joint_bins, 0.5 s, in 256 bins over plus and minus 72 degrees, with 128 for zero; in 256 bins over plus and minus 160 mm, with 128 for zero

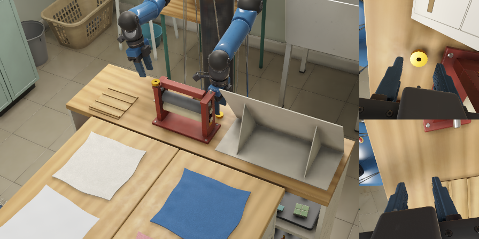R joints 10 1 109 12 -108 -74, 445 -234 141, 7 20 -98, 93 -37 -1, 41. L joints -18 22 66 0 -88 86, 545 66 55, 0 -1 -100, 93 -37 0, 50. Torso joints 844. Base. Camera 1963 204 1342, -71 -15 -69, -14 99 -7

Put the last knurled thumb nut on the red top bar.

128 128 128 128 128 128 111 128 129 124 128 131 128 136 128 128 128 128
